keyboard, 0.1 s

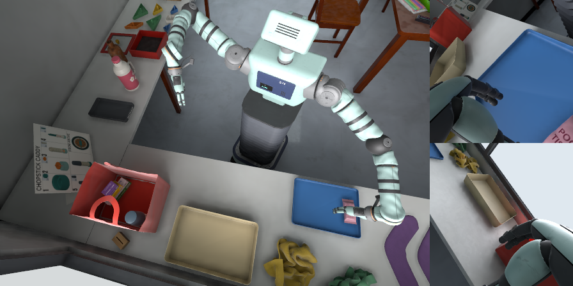R -212 800 619, 0 100 0, 3 0 -100, 73, tips 13 -4 105, 18 82 106, 4 82 105. L 557 1110 115, 0 100 0, 99 0 -14, 76, tips 13 5 104, 18 -84 106, 4 -84 106. Base. Camera 1183, -7 91 42, 100 7 0

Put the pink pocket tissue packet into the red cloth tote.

R> x1 L> d14 w2
